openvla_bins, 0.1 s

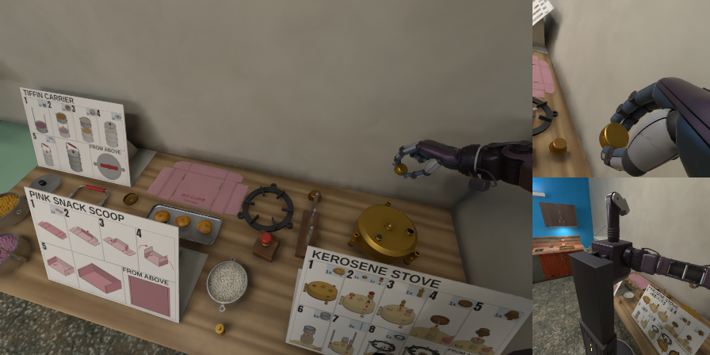R 333 -21 601, -40 46 79, -49 -84 24, 23, tips 13 23 104, 20 59 105, 6 58 105, -8 35 50, -18 34 45. Base. Camera 757, 0 -62 -78

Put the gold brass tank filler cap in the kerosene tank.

128 135 131 125 127 121 23 128 128 128 128 128 128 128 128 128 128 128 128 128 128 128 128 128 128
